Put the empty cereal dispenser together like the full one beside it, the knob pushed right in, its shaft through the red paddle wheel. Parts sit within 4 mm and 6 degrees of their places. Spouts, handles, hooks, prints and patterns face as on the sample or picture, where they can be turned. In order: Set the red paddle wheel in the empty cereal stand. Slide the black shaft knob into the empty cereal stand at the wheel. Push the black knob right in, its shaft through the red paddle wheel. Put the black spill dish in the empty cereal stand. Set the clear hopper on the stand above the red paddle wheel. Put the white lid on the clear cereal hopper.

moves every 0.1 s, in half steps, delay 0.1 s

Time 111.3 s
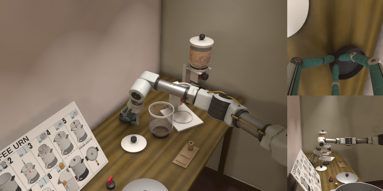C535 R482746546483591539464458583011t500492699i511508699m488508699e579681485

hold
hold
hold
R503494497
hold
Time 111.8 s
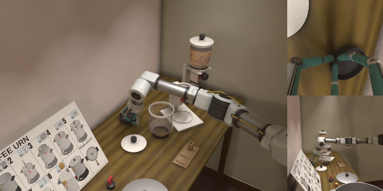C535 R482746546483591539464458583011t500491699i511506699m488506699e579681485

hold
R504470496
R504442496
R504406490
R504382482
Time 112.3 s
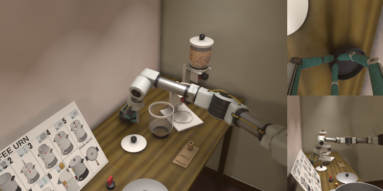C535 R482741545483591539464458583011t500491699i511506699m488505699e579680485

R504372465
R505368449
R510372436
R514374432
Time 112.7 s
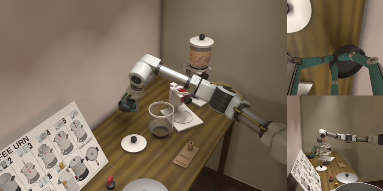C535 R483720540483591539464458583010t500491699i511506699m489505699e580673486

R522378432
R531380429503500500500
R541384428503498500500
R551388426
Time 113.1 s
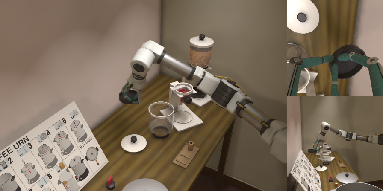C535 R486700528483590539464457583010t500491699i511506699m489505699e582666487

R563398428
R579408429
R596424432500498500500
R609440436501498499500e572482526
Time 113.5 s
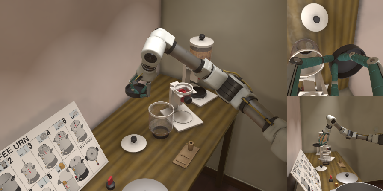C535 R497683516482590540463456582010t500491699i511506699m489505699e587662489

R620460444e598476532
R628478453
R630500463500500500500
R626516470499498499500
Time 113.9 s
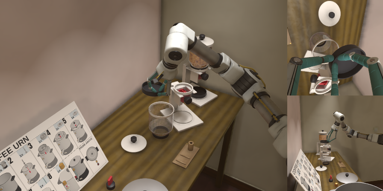C535 R517676507481589541462455581010t500491699i511506699m489505699e602658493

R605528480499498499500
R579528488e579520508
R559528494
R551526497
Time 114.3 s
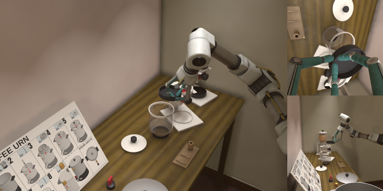C535 R534681504481589541461455581010t500491699i511506699m489505699e619660497

R552528498
R564546504e569548501
R578568509501498499500
R585590519
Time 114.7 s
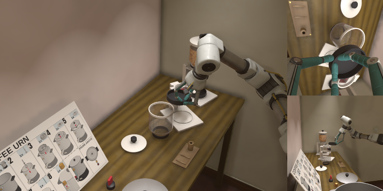C535 R543688504481590540461455581010t500491699i511506699m489505699e629665497

R582600528
R574608534500498500500
R564612538
R554614542
